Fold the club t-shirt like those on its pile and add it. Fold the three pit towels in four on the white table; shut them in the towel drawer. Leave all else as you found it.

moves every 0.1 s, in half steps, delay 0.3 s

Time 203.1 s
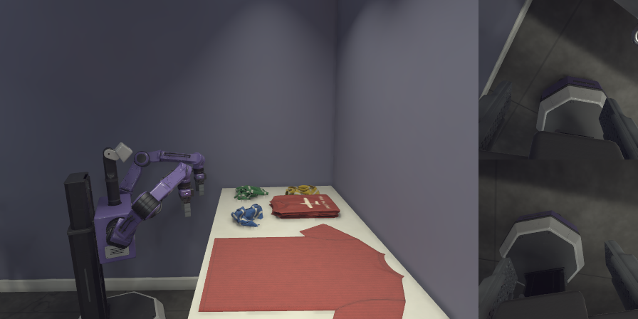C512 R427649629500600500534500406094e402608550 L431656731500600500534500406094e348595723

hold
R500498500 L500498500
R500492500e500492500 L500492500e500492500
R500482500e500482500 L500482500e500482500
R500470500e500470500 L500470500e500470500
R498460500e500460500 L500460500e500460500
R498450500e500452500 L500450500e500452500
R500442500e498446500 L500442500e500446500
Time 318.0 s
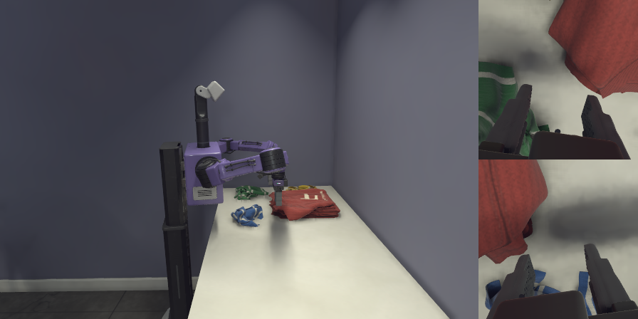C512 R544638625500600500498500400054e530565545 L543638714500600500498500400055e476584763

hold
R512504499504502499500 L511506504498496499500
R529508499510502500495 L525512509496490499494
R549516499516506498500 L543522515493480497500e515516492
R564522501520508499494 L556530518489474498495
R568528502524508498500 L560536519487468497500
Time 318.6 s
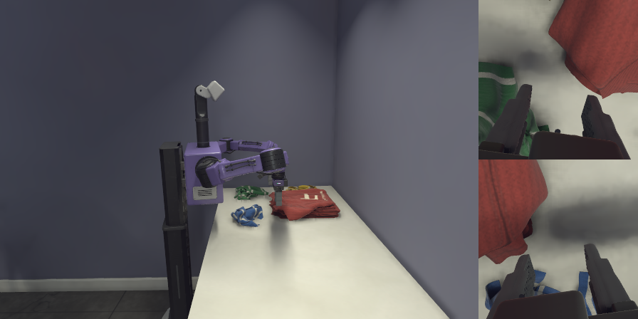C512 R545638625500600500498500400054e530565545 L544638714500600499499499400055e476584764

R566534503528510497497e492550467 L558540519485466497496
R550542502526508498500e493552471 L544548514487468497500
R533550502522508497500e495548479 L530554507489474496500
R519560504514506499500e500542492 L517560502493482497500
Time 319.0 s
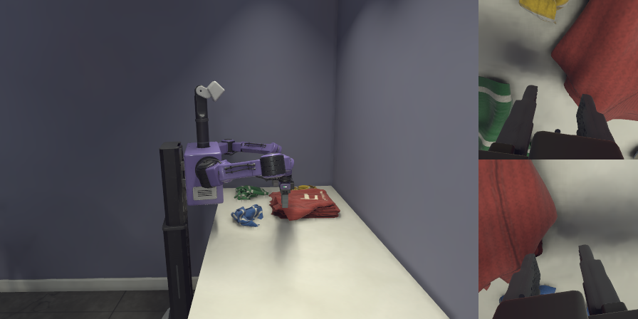C512 R554642625501599510494510401043e530570541 L552643717501600494512494401044e479586762

R511568504e504542501 L508562500
R505560505 L502554501
R503548503 L502540501
R500534502 L500528500
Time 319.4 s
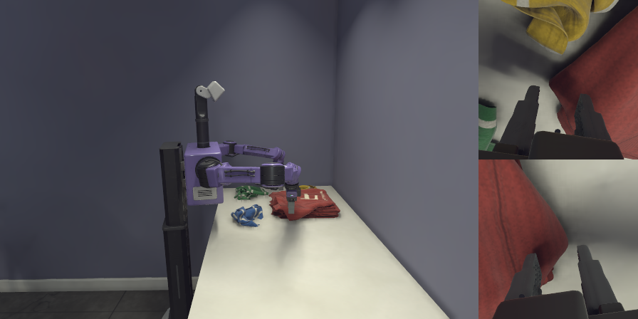C512 R561650626502597523490523403040e529578537 L558651718504599488527487405040e480589761

R499528502 L500522500e498512500
R501522504 L500518502e498512500
R500516502 L500516502
hold
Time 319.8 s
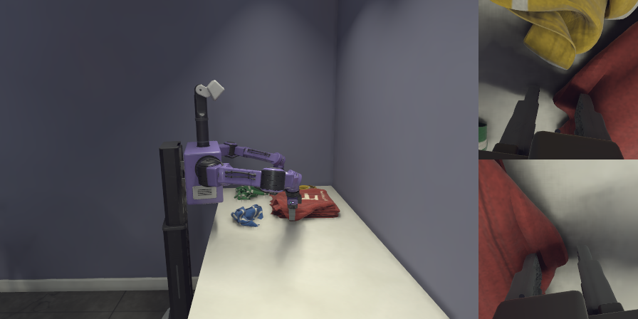C512 R562658626502597525489525404040e530583538 L558659718504599487529487405040e481591761

L500506500
hold
hold
hold
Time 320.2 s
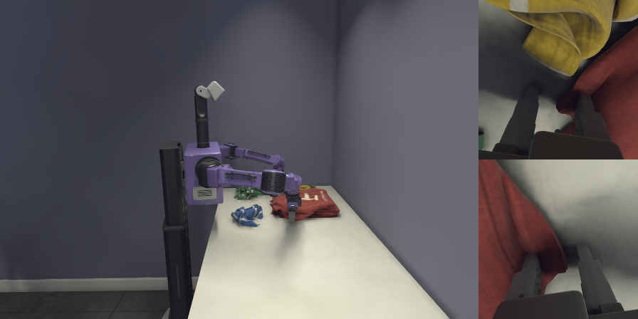C512 R562661627503597524489524404040e530584538 L558662719504599487529486405040e481593761

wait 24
R499504504500500500494 L501502498500500500494
R500504508500500500487 L503504493500500500487
R500506510 L502504491
R502504510500500500493 L502504491500500500493
